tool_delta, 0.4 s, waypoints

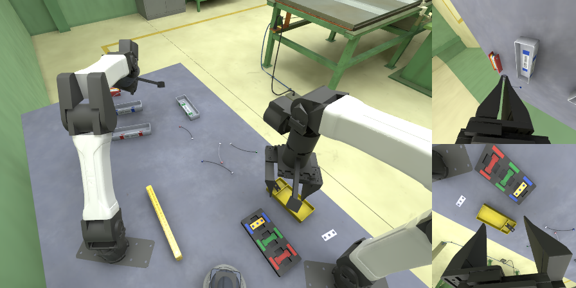R 177 504 266, 1 100 -2, -99 1 14, 75. L -348 537 754, -56 67 48, -11 52 -85, 6. Camera 642, 0 76 65, 100 0 0

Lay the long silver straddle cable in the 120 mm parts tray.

R500501500499499499500 L503502504499500501495
